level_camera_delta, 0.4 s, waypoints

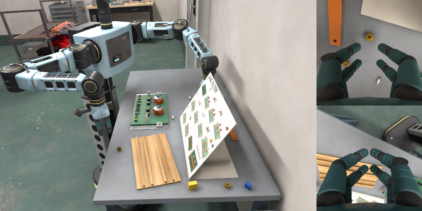R -257 564 736, 0 100 0, -42 0 91, 3, tips 19 -9 131, 19 9 131, -19 9 131, -19 -10 131. L 234 645 1073, -1 100 1, -97 0 -24, 30, tips 18 23 131, 19 -23 131, -19 -23 131, -19 23 131. Base. Camera 713, -3 53 85, 100 6 0

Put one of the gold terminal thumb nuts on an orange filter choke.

R500499501500500500501t500500500i500501499m500500500r500500500 L499553497499499499501t500500500i500500500m500500500r500500500 B500500500
